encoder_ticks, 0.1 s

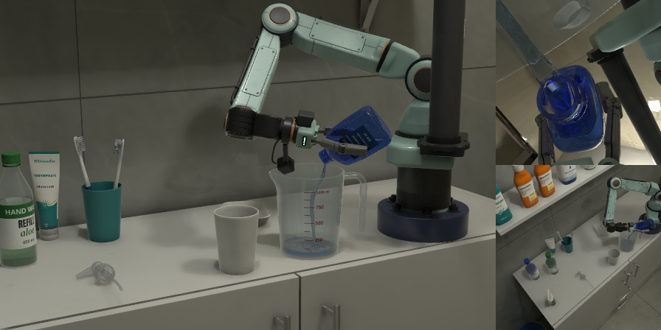R joints -2 67 40 107 -67 87 121, 92 187 200, -97 -17 -15, 12 -95 27, 44. Camera -149 1534 477, 30 -93 -23, -95 -31 -1
2023,2810,2508,3267,1287,3033,3422,44

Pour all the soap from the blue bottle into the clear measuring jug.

2107,2937,2603,3260,1287,3047,3493,35
